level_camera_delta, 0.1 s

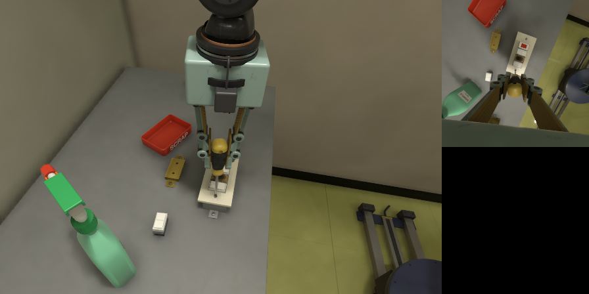R 16 420 358, -1 100 -1, 100 1 1, 31. Base. Camera 631, 4 74 67, 100 -5 0

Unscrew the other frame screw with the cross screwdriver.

R500494501500507500469 B500500500
